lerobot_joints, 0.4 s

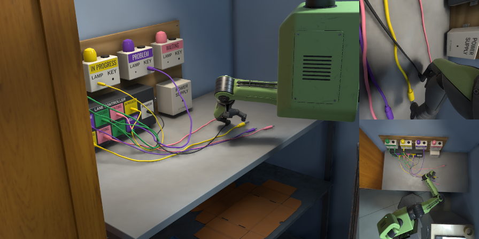R joints -6 44 107 -95 7, 351 -507 845, -49 -58 -65, 87 -36 -33, 37, tips 15 9 115, 15 78 116, 6 44 75, -10 40 66. Torso joints 708. Base. Camera 1 1005 1455, 33 -87 -36, -94 -34 -6
{"j1.pos": -6.0, "j2.pos": 44.2, "j3.pos": 107.1, "j4.pos": -95.1, "j5.pos": 6.8, "grip.pos": 39, "thumb_x.pos": 14.7, "thumb_y.pos": 8.7, "thumb_z.pos": 115.5, "index_x.pos": 14.7, "index_y.pos": 78.4, "index_z.pos": 115.5, "middle_x.pos": 5.6, "middle_y.pos": 43.8, "middle_z.pos": 74.8, "ring_x.pos": -10.1, "ring_y.pos": 40.3, "ring_z.pos": 65.8, "t1.pos": 707.7, "forward.pos": 0.0, "left.pos": 0.0, "turn_left.pos": 0.0}

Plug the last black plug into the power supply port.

{"j1.pos": -4.9, "j2.pos": 45.8, "j3.pos": 110.2, "j4.pos": -99.6, "j5.pos": 4.4, "grip.pos": 46, "thumb_x.pos": 14.8, "thumb_y.pos": 8.8, "thumb_z.pos": 115.5, "index_x.pos": 16.8, "index_y.pos": 92.9, "index_z.pos": 117.3, "middle_x.pos": 5.5, "middle_y.pos": 43.8, "middle_z.pos": 74.9, "ring_x.pos": -10.1, "ring_y.pos": 40.5, "ring_z.pos": 65.6, "t1.pos": 707.4, "forward.pos": 0.1, "left.pos": 0.0, "turn_left.pos": 0.0}
